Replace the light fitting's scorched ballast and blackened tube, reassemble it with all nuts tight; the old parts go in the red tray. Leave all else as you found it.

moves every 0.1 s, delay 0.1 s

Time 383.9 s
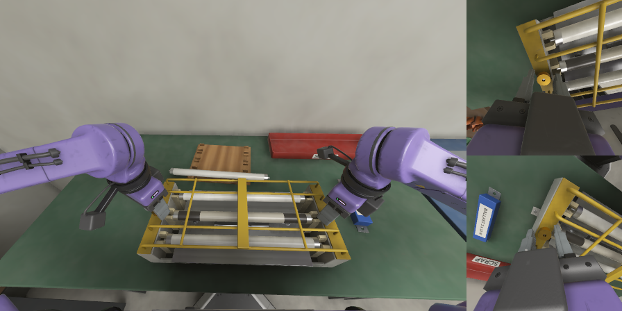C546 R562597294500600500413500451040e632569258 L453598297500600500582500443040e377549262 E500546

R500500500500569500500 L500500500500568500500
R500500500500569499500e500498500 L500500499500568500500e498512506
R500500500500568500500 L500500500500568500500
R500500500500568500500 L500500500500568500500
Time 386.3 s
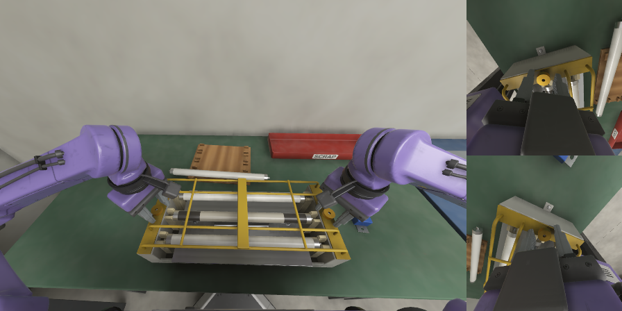C546 R562598294500600500555500416040e633563254 L453598297500600500550500586040e377571273 E500546

hold
R500500500500500500460 L500500500500499500460
hold
L500500500
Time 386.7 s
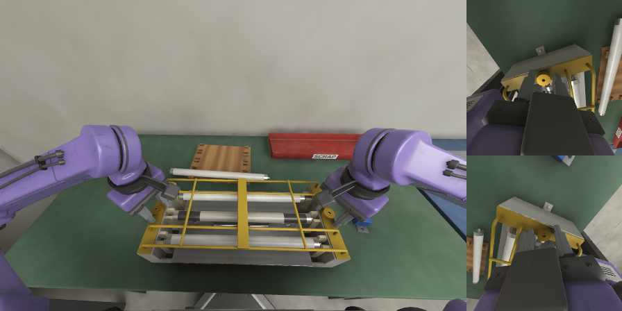C546 R562598294500600500555500416038e633563254 L453598297500600500551500586026e377571273 E500546

R500500500
R500500500500499500500
R500500500500490500500 L500500500500490500500
R500500500500476500500 L500500500500476500500
R500500500500459500500 L500500500500459500500e498493496
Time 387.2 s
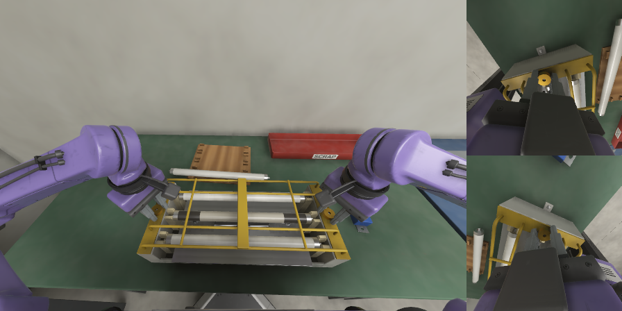C546 R562598295500600500557500418026e633563254 L453598297500600500548500588026e377571273 E500546

R500500500500445500500 L500500500500445500500
R500500500500436500500 L500500500500436500500
R500500499500433500500 L500499500500433500500
R500499499500432500500 L500499500500432500500e497490494
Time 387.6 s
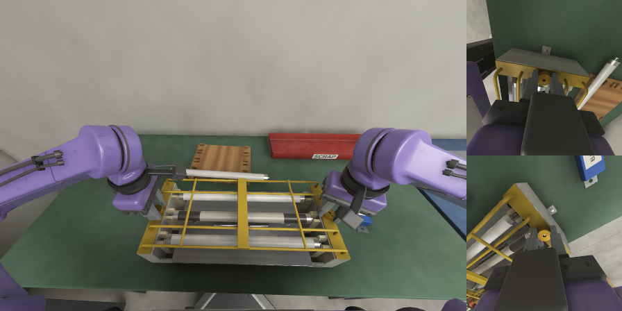C546 R562598295500600500596500472026e633563254 L453598297500600500481500598026e376566271 E500546

R500499499500431499500 L500499500500432500500
R500499499500431499500e500504504 L500499499500431500500
R500499499500431499500 L500499499500431500500
R500499500500432499500 L500499499500431500500
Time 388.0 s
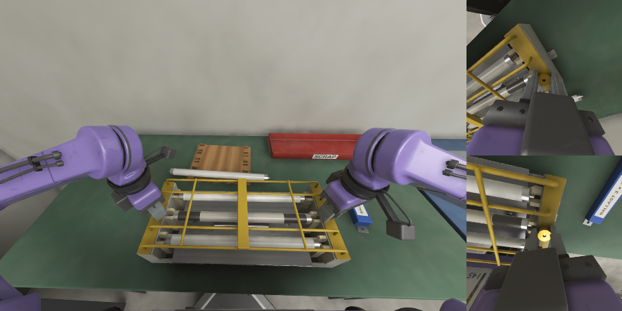C546 R562598294500600500590500543026e633564255 L453598297500600500421500562026e376564269 E500546

R501499500500431500500 L500499499500432500500
R501499500500431500500 L500499499499432500500e500491496
R501499500500431500500 L500499499499432500500
R501499500500432500500 L501499499499431500500
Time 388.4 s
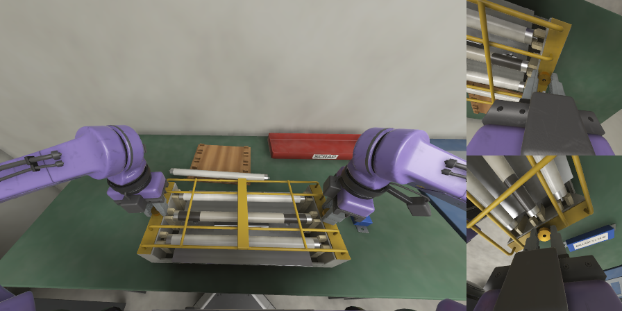C546 R562598294500600500529500596026e633565256 L453598297500600500401500484026e376559267 E500546

R501499500500432500500e500505503 L501499499500431500500
R501499500500432500500 L501498499500431500500
R501499500500431500500 L501498499500432500500
R501498500500431500500 L501498499500432500500e500491495
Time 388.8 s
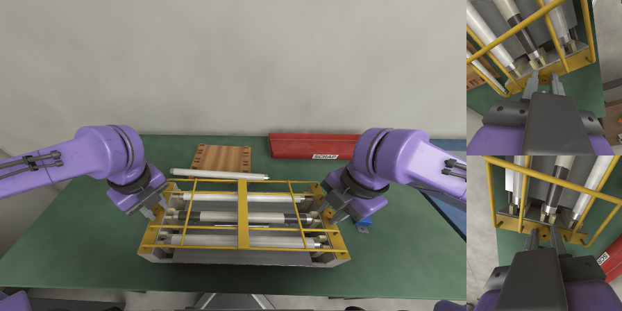C546 R562598294500600500450500587026e633567256 L453598297500600500446500416026e376556265 E500546

R501498500500431500500 L501498499500432500500
R501498500500432500500 L501498500500431500500
R500498500500432500500e499505505 L501498500500431500500
R500498500500431500500 L501498500500431500500
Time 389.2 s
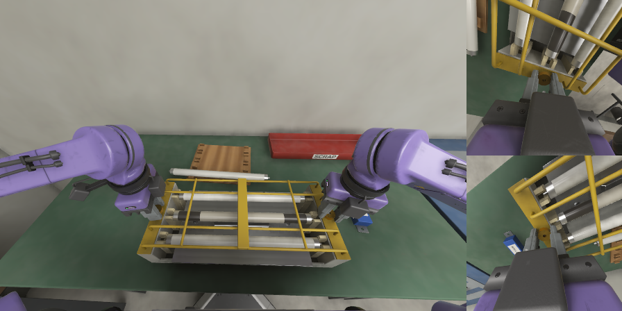C546 R562598294500600500402500521026e633568257 L453598297500600500524500403026e376552263 E500546

R500498500500431500500 L501498500500432500500e502490495
R500498500500431500500 L501498500500432500500
R500498500500432500500 L501498500500431500500
R500498500500432500500 L501498501500431500500e503487494
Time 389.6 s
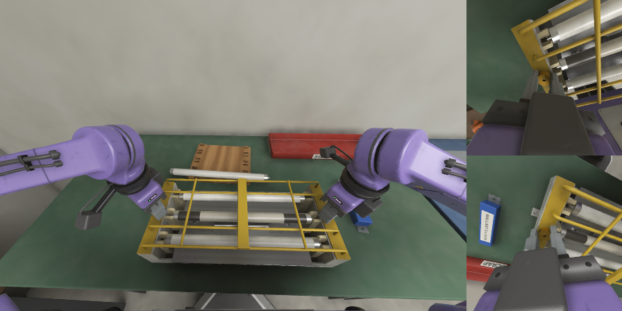C546 R562598294500600500418500443026e632570258 L453598297500600500588500452026e377549261 E500546

R500498500500431500500 L500497501500431500500
R500498500500431500500 L500497501500432500500
R500497500500432500500 L500497501500432500500e504485491
R500497500500439500500 L500497501501439500500
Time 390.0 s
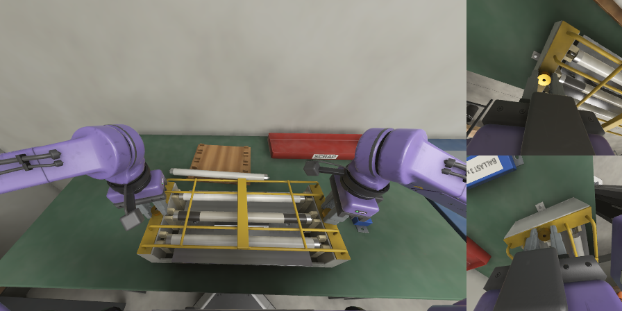C546 R562598294500600500497500400026e632572259 L453598296500600499591500542026e378543258 E500546

R500497500500448500500e497515510 L500497501501448500500e503491494
R500497500500464500500 L500497501501464500500
R500497500500481500500 L499497500500480500500
hold
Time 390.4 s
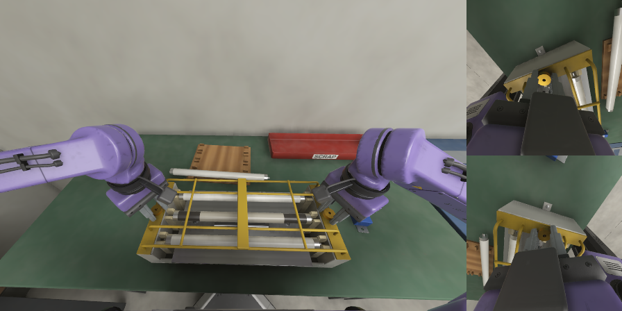C546 R562597294500600500550500413026e631575261 L453598296501600499555500583026e379540256 E500546

hold
hold
R500498500500500500514 L499497500500501500514
hold
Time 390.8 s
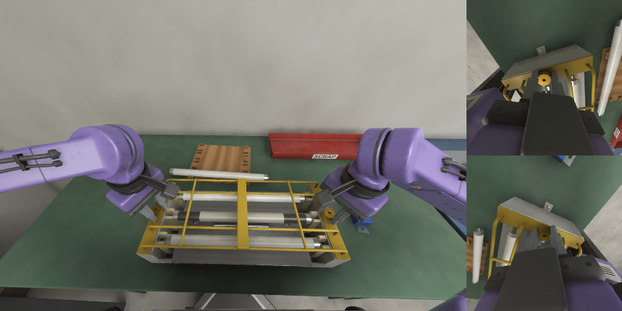C546 R561598294500600500555500416026e631576262 L453598296501600499549500587026e379540256 E500546

L500499500
hold
R500500500500503500500 L500500501500503501500
R500500499500515500500 L500500500500515501500
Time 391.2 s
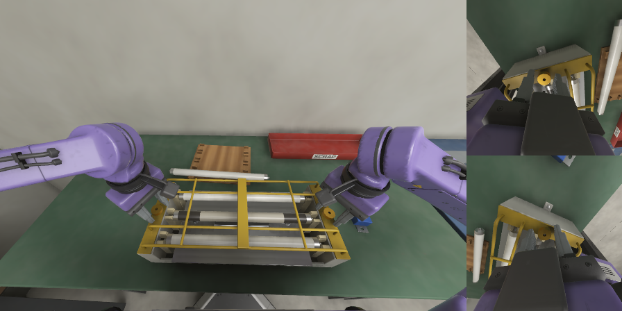C546 R562597295500600500555500416040e631576262 L453597297501600499550500587040e379540256 E500546

R500500499500530500500e502490494 L500500499500530500500e501501502
R500500499500547500500 L500500499500548500500e496511506
R500500500500559500500 L500500500500559500500
R500500500500566500500 L500500500500566500500
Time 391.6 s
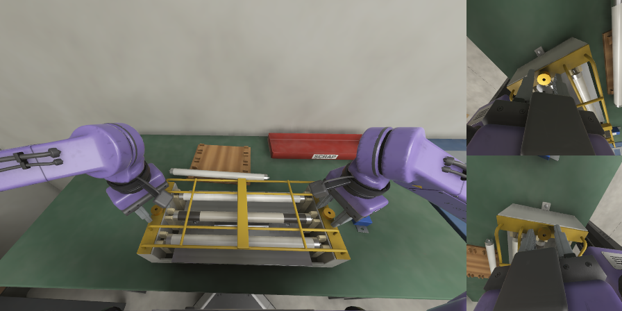C546 R562597295500600500519500402040e632573261 L453597297500600500579500561040e379542258 E500546

R500500500500568500500 L500500501500568500500
R500500500500569500500 L500500500500568499500e495516508
R500500500500568500500 L500500500500568500500
R500500500500568500500 L500500500500568500500
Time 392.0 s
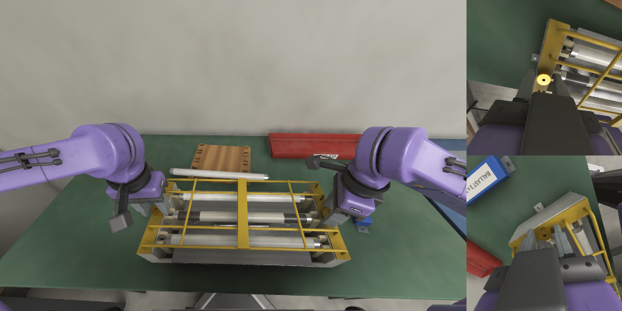C546 R562597294500600500450500413040e632571259 L453597297500600500600500494040e378546260 E500546

R500500500501568500500 L500500500500569500500
R500500500501569500500 L500500500500569500500e497514507
R500500500500569500500 L500500500500568500500
R500499500500569500500 L500500500500568500500
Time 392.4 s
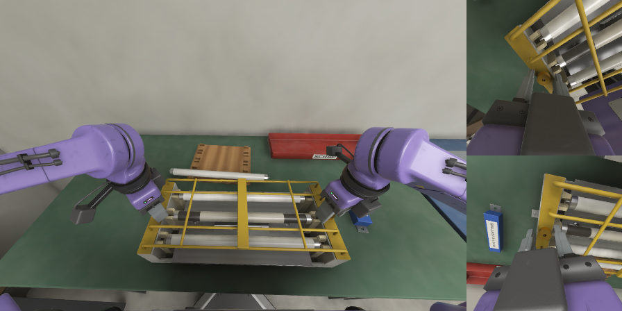C546 R562597294500600500402500478040e632568258 L453598297500600500563500423040e377550262 E500546

R500499500500568500500e500499500 L500500500500568500500
R500500500500568500500 L500500500500569500500
R500501500500568500500 L500501500500569500500e499511506
R500500500500569500500 L500501500500568500500
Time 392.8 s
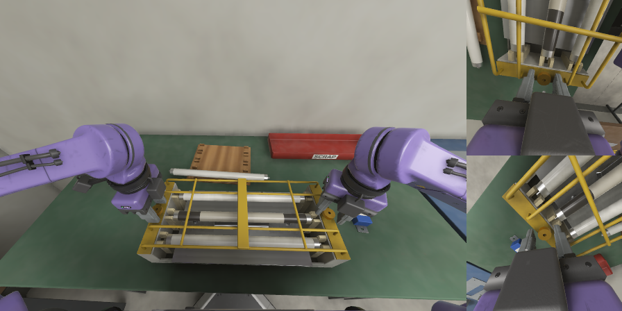C546 R562597294500600500418500557040e632568257 L453598297500600500486500401040e376554264 E500546

R500500500500569500500 L500500500500568500500
R500500500500568500500 L500500500500568500500e499512506
R500500500500568500500 L500500500500569500500
R500500500500568500500 L500500500500568500500
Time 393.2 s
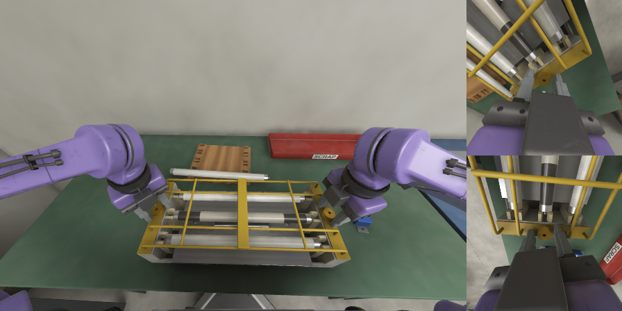C546 R562598295500600500486500599040e633566256 L453598297500600500418500443040e376557266 E500546

R500500500500569500500 L500500500500568499500
R500500500500569500500 L500500500500568500500
R500500499500569500500 L500500499500569500500e500513506
R500500500500568500500 L500500500500569500500
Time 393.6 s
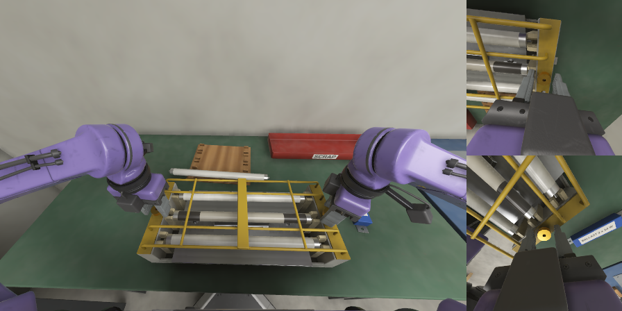C546 R562598295500600500564500577040e633565255 L453598297500600500402500522040e376561268 E500546

R500500500500568500500 L500501500500568500500
R500500500500568500500e500498499 L500501500500568500500
R500500500500569500500 L500500500500568500500
R500500500500569500500 L500500500500569500500e502514507
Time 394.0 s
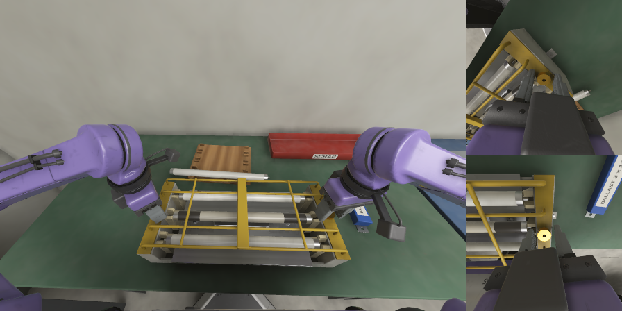C546 R562597295500600500600500506040e633563255 L453598297500600500450500587040e376565270 E500546

R500500500500566500500 L500500500500566500500
R500500500500558500500 L500501500500558500500
R500500500500546500500 L500501500500546500500
R500500500501529500500 L500500500500529500500
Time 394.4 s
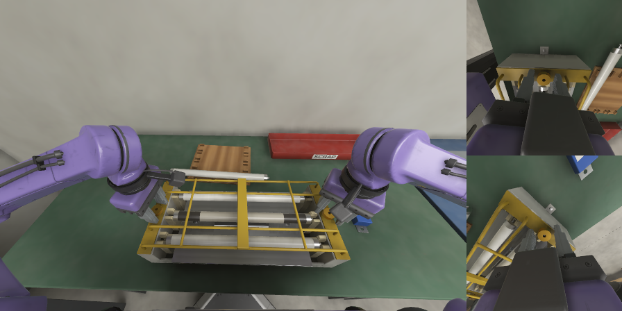C546 R562598295500600500574499433040e632562254 L453598297500600500526500596040e377570272 E500546

hold
hold
hold
R500500500500500500460 L500500500500500500460
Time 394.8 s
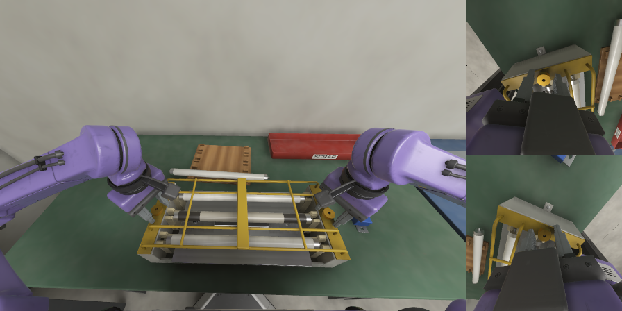C546 R562598295500600500555500416040e632562254 L453598297500600500550500587040e377571273 E500546

hold
R500499499
L500500500
hold
R500499499500491500500e500504502 L500500500500491500500
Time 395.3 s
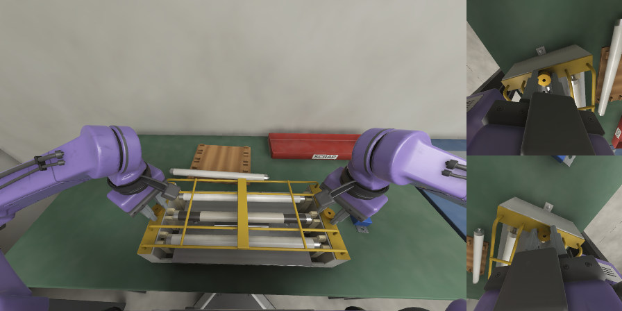C546 R562598294500600500555500416026e632562254 L453598297500600500550500587026e377571273 E500546

R500499499500478500500 L500500500500478500500
R500499499499460500500 L500500500500460500500
R500499499499446500500 L500500500500446500500e498492496
R500499499499436500500 L500500500500437500500
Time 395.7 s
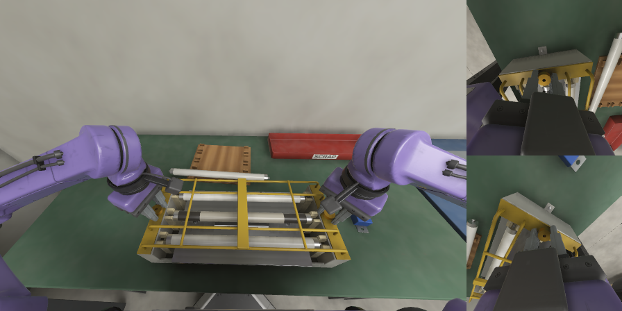C546 R562598294500600500572500430026e633563254 L453598297500600500530500595026e377570272 E500546

R500499499499432500500 L500499500500433500500
R500499499499431500500 L500499500500432500500
R500499499499431500500 L500499500500432500500
R500499499500431500500 L500499499500432500500e498490494
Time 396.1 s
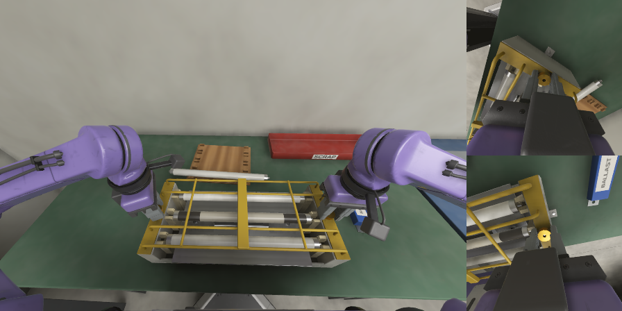C546 R562598295500600500599500511026e633564255 L453598297500600500445500584026e376564270 E500546

R501499499500431500500 L500499499500431500500
R501499499500430500500e500507503 L500499499500431500500
R501498499500431500500 L500499499500431500500
R501498499500431500500 L500499499500432500500
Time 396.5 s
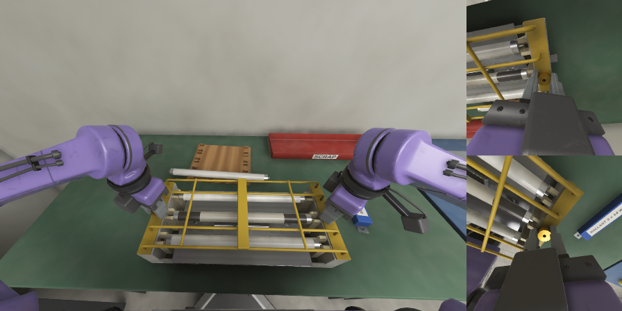C546 R562598294500600500559500581026e633565255 L453598297500600500401500516026e376560268 E500546

R501498499500431500500 L500499499500432500500
R501498499500431499500 L500499499500432500500e500491495
R501498499500431500500 L501499499500431500500
R501498500500431500500 L501498499500431500500
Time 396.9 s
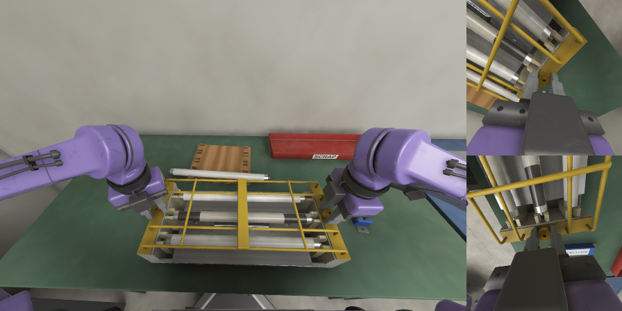C546 R562598294500600500491500600026e633566256 L453598297500600500415500447026e376557266 E500546

R501498500500431500500 L501498499500431500500
R501498500500431500500e499505504 L501498499500432500500e501490495
R501498500500431500500 L501498499500432500500
R501498500500431500500 L501498500500432500500
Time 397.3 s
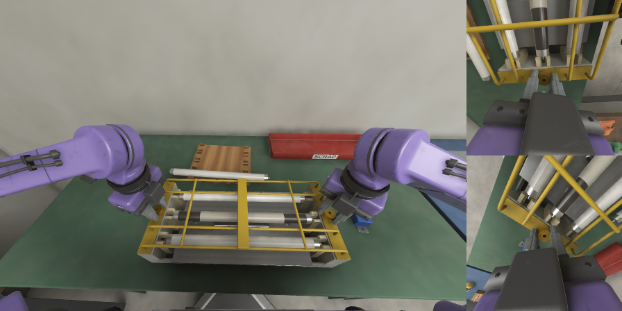C546 R562598294500600500421500561026e633567256 L453598297500600500482500402026e376554264 E500546

R501498500501431500500 L501498500500432500500e501490495
R501497500501432500500 L501498500500431500500
R500497500500432500500 L501498500500431500500
R500497500500432500500e499506504 L501498500500431500500e502488494
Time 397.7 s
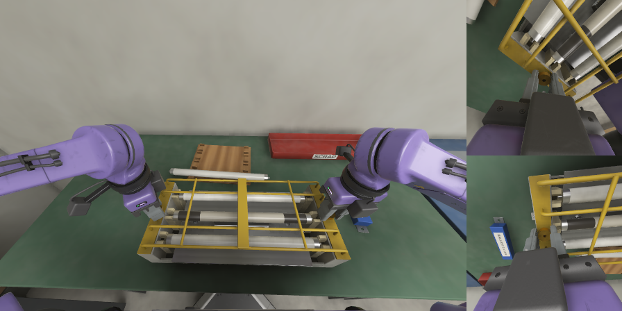C546 R562598294500600500402500482026e633569257 L453598297500600500560500420026e377551262 E500546

R500497500500431500500 L501498500500432500500
R500497500500431500500 L500498500500432500500
R500497500500431500500 L500497500500432500500e504487493
R500497500500431500500 L500497500500431500500
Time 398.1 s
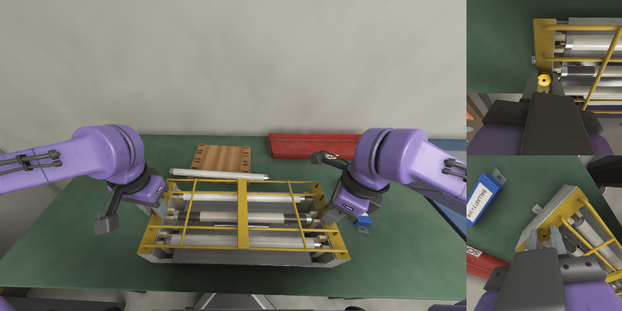C546 R562598294500600500455500411026e632571259 L453598297500600500600500500026e378545259 E500546

R500497500500432500500 L500497500500431500500
R500497500500437500500e499508505 L500497500500437500500e505485492
R500497499500446500500e498513509 L500497500500446500500
R500497499500462500500 L500497500500463500500
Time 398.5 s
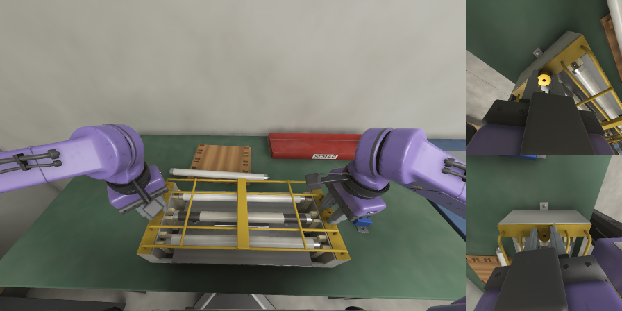C546 R562598294500600500524500403026e632573260 L453598297500600500576500565026e379541257 E500546

L500497500500480500500
R500497499500493501500
hold
hold
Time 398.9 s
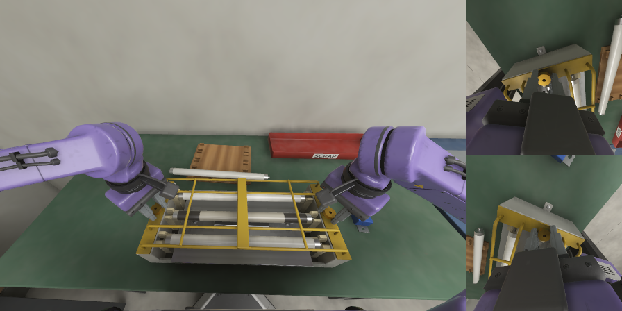C546 R562597294500600500555500416026e631576262 L453597296501600500550500586026e380539255 E500546

R500497499500500500500
hold
hold
R500497499500500500514 L500497500500500500514
hold
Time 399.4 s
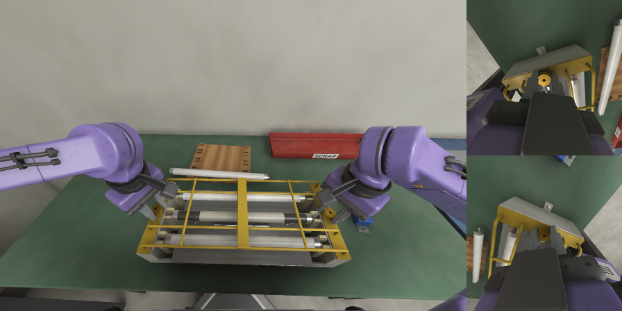C546 R562597294500600500555500416034e631576262 L453597297501600500550500587038e379539255 E500546

hold
R500500500
hold
R500500500500509500500 L500500500500509500500
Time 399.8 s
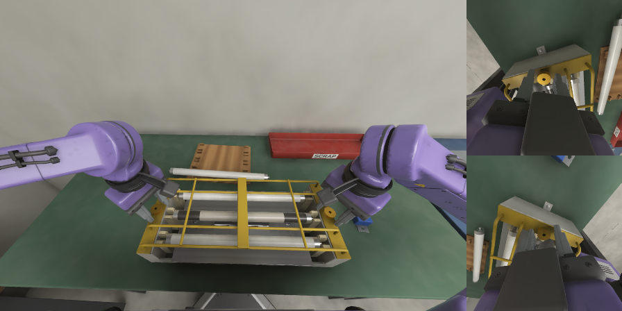C546 R562596294500600500555500417040e631576262 L453596297501600500550500587040e380539255 E500546

R500500499500522500500 L500500500500521500500
R500500499500539500500e503487492 L500500499500537500500e499504504
R500500500500553500500 L500500500500550500500e495511509
R500500501500563500500 L500500500500559500500
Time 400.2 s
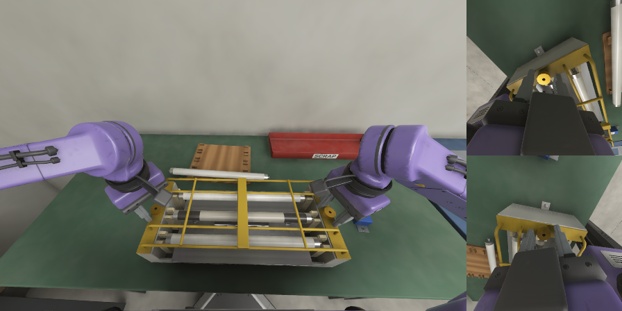C546 R562596294500600500528500404040e631574261 L453597297501600500572500569040e379540256 E500546

R500500500500567500500 L500501500500563500500
R500500500500568500500 L499501500501564500500
R500500500500568500500 L500500500501564500500e496514507
R500500500500569500500 L500500500500564500500
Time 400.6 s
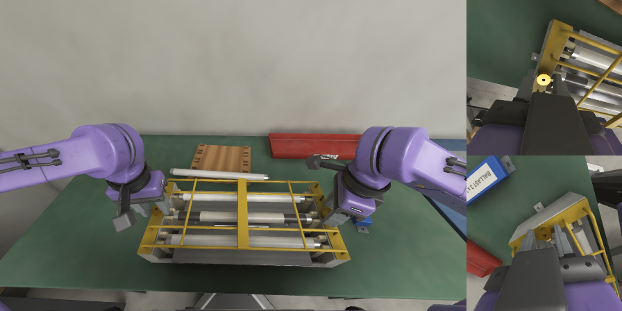C546 R562597294500600500450500413040e632571259 L453597297500600500600500501040e378545259 E500546

R500500500500569500500 L500500500500564500500
R500500500501569500500 L500500500500564500500e498512507
R500500500500568500500 L500500500500564500500
R500500499500568500500e500497498 L500500500500564500500
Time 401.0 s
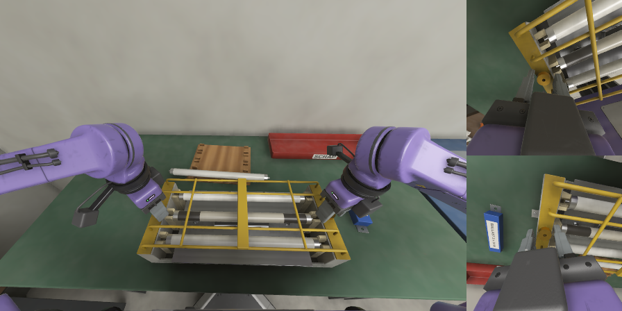C546 R562597294500600500402500478040e632568257 L453597297501600500572499431040e377549261 E500546

R500499500500568500500 L500500500500564500500
R500500500500568500500 L500500500500564500500
R500500500500569500500 L500500500500564500500e498511506
R500500500500569500500 L500500500500564500500
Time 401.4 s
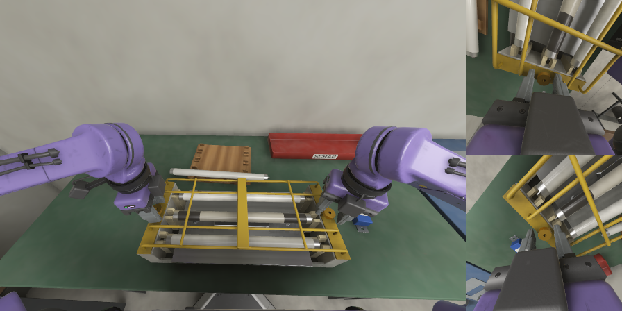C546 R562597294500600500424500565040e633567256 L453597297500600500493500400040e376553264 E500546

R500500500500569500500 L500500500500564500500
R500500500500568500500e499498500 L500500500501564500500
R500500500500568500500 L500500500501564500500
R500500500500568500500 L500500500500564500500
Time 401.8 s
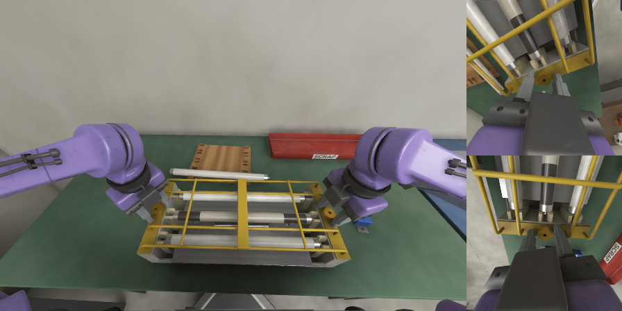C546 R562597294500600500486500599040e633566256 L453597297500600500432500426040e376556266 E500546

R500500500500569500500 L500500500500564500500e500511506
R500500500500569500500 L500501500500564500500
R500500500500568500500 L500501500500564500500
R500500500500568500500 L500500500500564500500
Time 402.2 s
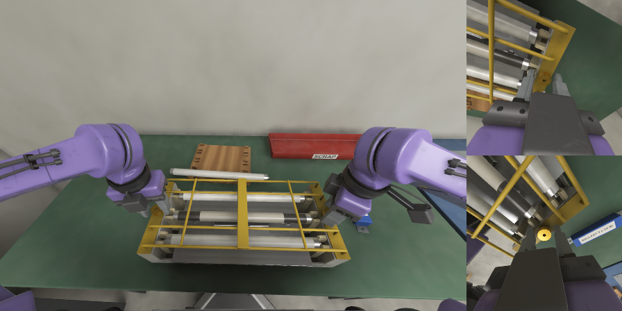C546 R562597294500600500571500570040e633564255 L453598297500600500400500504040e376560268 E500546

R500500500500568500500e500499499 L500500499500564500500e499512506
R500500500500569500500 L500500500500564500500
R500500500500569501500 L500501500500564500500
R500500500500569500500 L500500500500558500500
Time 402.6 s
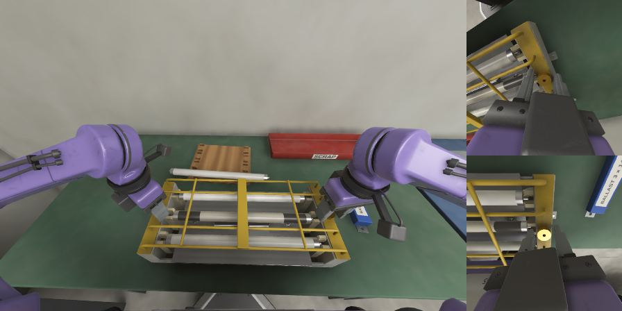C546 R562597294500600500600500506040e632564255 L453598297500600500425500566040e376563269 E500546

R500500500500568500500 L500500500500550500500
R500500500500562500500 L500500499500535500500
R500500500500554500500 L500500500500519500500
R500500500500538500500
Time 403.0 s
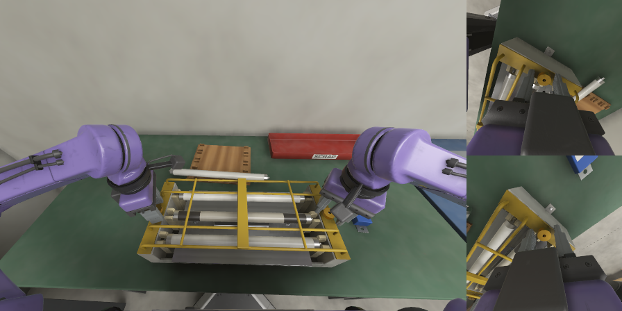C546 R562597295500600500574500433040e632562254 L453598297500600500471500596040e377566271 E500546

L500500500
R500500499500507500500
hold
hold
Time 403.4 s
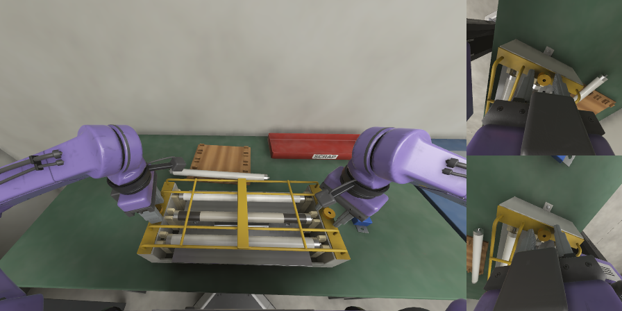C546 R562598294500600500555500417040e632561254 L453598297500600500474500597040e376566271 E500546

R500499500500500500460 L500500500500500500460
hold
hold
hold
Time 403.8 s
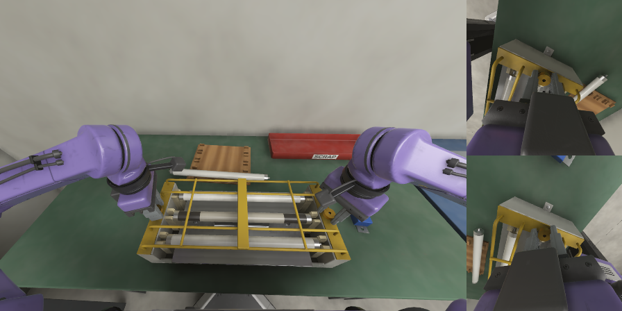C546 R562597294500600500555500416026e632561254 L453598297500600500474500597026e377566271 E500546

hold
R500500500500491500500 L500499500500492500500
R500499500500478500500e500504503 L500499500500479500500
R500499499500462500500 L500499500500462500500e499496498
R500499499500448501500 L500499500500449500500
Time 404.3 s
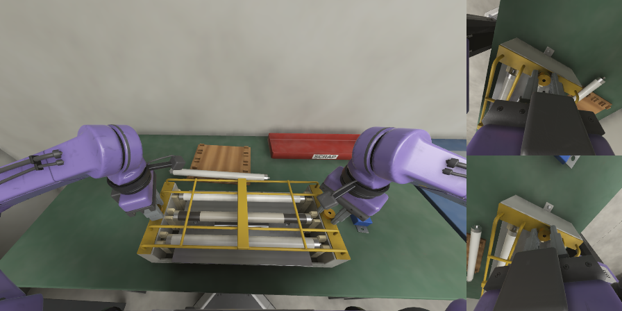C546 R562597295500600500563500422026e632562254 L453598297500600500466500594026e376566270 E500546

R500499499500439500500 L500499500500440500500
R500499499500435500500 L500499500500437500500
R500499499500434500500 L500499500500435500500
R500498499500434500500 L500499500500435500500e500490495
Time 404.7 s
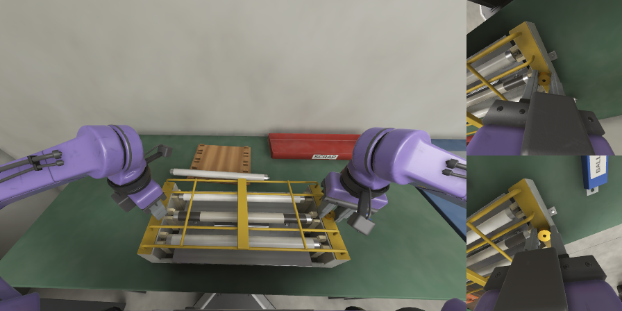C546 R562598295500600500598500478026e633563255 L453598297500600500415500553026e376563269 E500546

R501498499500433500500 L500499500500435500500
R501498499500433500500 L500498500500435500500
R501498499500433500500e500505503 L500498500500435500500e500491495
R501498499500433500500 L500498500500435500500
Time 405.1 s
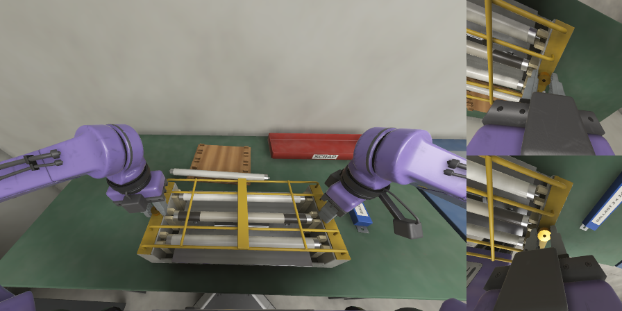C546 R562597294500600500584500555026e633564255 L453598297500600500403500477026e376559267 E500546

R501498499500434500500 L500498500500435500500
R501498499500434500500 L500498500500435500500
R501497500500434499500 L501498500500435500500e501491496
R501497500500433499500 L501498500500435500500
